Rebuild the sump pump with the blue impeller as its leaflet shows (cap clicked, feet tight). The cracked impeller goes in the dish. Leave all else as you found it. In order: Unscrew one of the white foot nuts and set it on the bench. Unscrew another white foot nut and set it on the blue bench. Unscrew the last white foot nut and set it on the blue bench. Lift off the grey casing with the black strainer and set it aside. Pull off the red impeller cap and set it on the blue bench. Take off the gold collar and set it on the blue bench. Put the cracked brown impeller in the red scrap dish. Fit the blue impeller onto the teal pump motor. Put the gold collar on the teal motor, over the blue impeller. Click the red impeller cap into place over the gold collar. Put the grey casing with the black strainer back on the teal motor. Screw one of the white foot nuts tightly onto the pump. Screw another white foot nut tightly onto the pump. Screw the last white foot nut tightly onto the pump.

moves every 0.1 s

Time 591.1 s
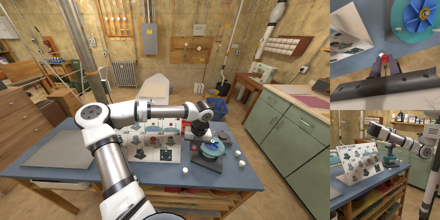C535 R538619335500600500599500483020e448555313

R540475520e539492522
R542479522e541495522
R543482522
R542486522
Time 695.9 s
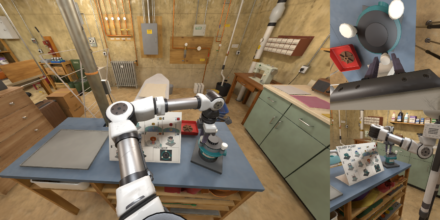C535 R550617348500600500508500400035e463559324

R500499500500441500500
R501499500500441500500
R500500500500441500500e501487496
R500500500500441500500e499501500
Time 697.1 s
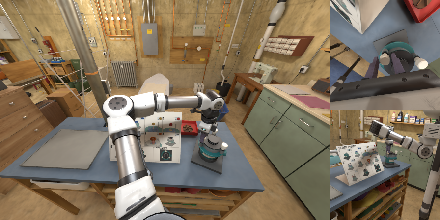C535 R550617348500600500545500589035e464552321

R500500499500465500500
R501500501500491500500
R501500501500522500500
R501500501500546500500e497518506
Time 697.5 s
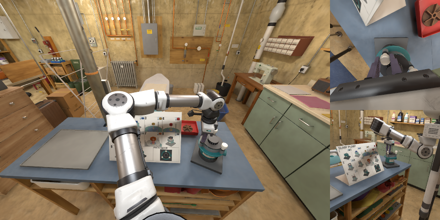C535 R550617348500600500529500596026e464550321

R501500501500558500500
R501501500500561499500
R500501500500561499500
R500501500500560500500
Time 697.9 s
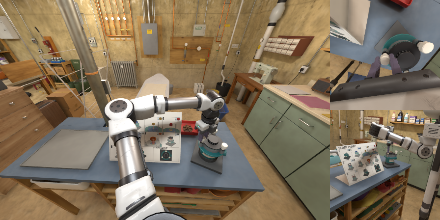C535 R550617348500600500591500541026e463557323

R500501500500560500500
R500501500500560499500
R500501500500560499500
R499501500500560499500
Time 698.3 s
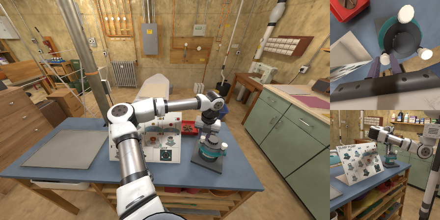C535 R550617348500600500590500456026e463563325

R499501500500560499500
R499501500500560499500
R499501500500560499500
R499501501500560500500
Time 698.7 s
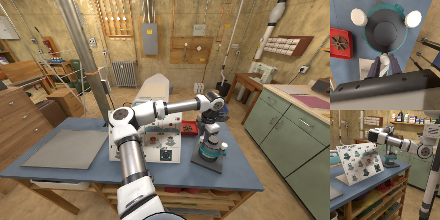C535 R551617348500600500523500403026e463568326

R499501501500560500500e499514502
R498502501500559500500
R498502501500559500500
R498502501501560500500
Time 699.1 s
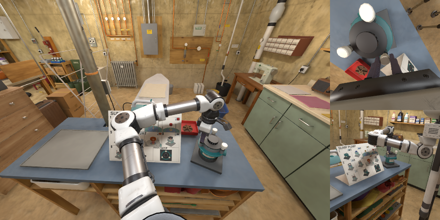C535 R551618347500600500440500420026e464572327

R499502501501560500500e497494498
R499502502500559500500
R499502502500559499500
R499502502501560499500
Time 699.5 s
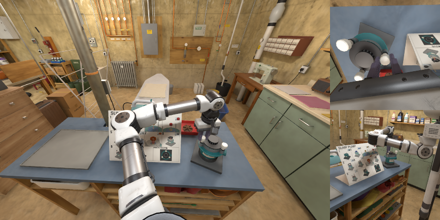C535 R551617348500600499400500494026e464572327

R499502502501560499500e499504500
R499502502501560499500e498492498
R499502502501559499500
R499502502501555499500
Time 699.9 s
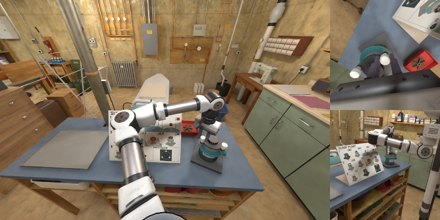C535 R550618348500600500432500573026e463571327

R500502502500535500500
R500502501500514500500
hold
hold
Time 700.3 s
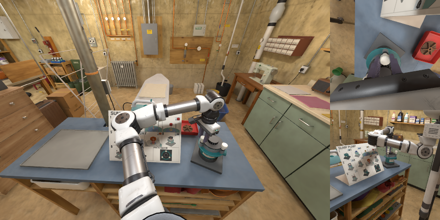C535 R550617348500600500459500591026e464572327

R499501501500499500510
R500501501500495500508
R500501501500475500500
R500501501500453500500
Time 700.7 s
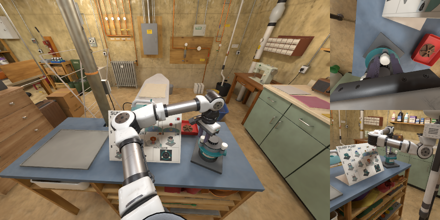C535 R550618348500600500446500584035e464572327

R500500501500442500500
R500499500500440500500
R500499500500440500500
R500500500500440500500
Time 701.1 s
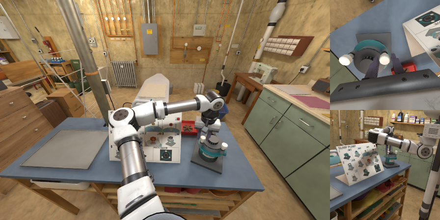C535 R550617348500600500401500514034e463567326

R500500500499441500500
R500500499499441500500
R500500500500440500500
R500500500500440500500
